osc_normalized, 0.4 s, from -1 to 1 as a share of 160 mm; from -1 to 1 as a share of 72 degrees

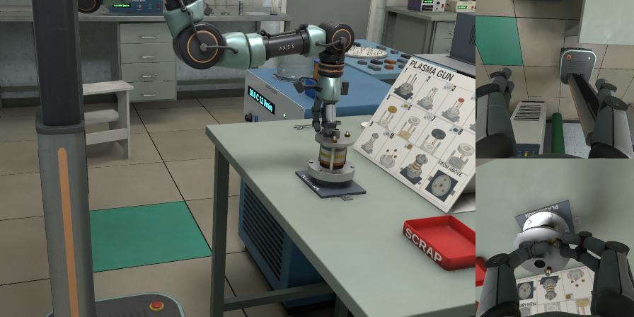R 494 -268 121, 0 0 -100, 21 98 0, 15, tips 0 -16 129, 12 17 130, -12 14 130. L 276 291 224, 0 0 -100, 0 -100 0, 126, tips 0 75 145, 12 -74 147, -12 -74 147. Base. Camera -104 -1403 554, 30 88 -37, 95 -30 4

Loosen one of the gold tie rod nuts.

[0.000, 0.003, 0.014, 0.000, -0.002, -0.270, 0.77, 0.000, 0.000, 0.000, 0.000, -0.011, -0.002, 0.000, 0.000, 0.000, 0.000, 0.000, 0.000, 0.000, 0.000, 0.000, -1.00, 0.000, 0.000, 0.000, 0.000, 0.000, 0.000, 0.000, 0.000, 0.000, 0.000, 0.000, 0.000]
